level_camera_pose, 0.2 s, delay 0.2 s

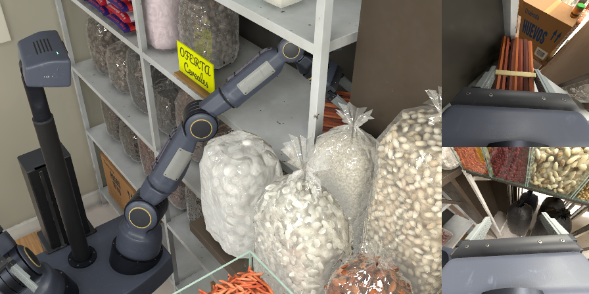R -489 976 739, 73 50 -45, -49 -7 -87, 110. L 317 809 1225, 74 62 -26, -33 0 -94, 80. Camera 2282, -3 61 79, 100 4 0
R378744435573550455451493413110 L579702556574562474467500406080

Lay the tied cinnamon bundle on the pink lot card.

L579702556574562474467500406110
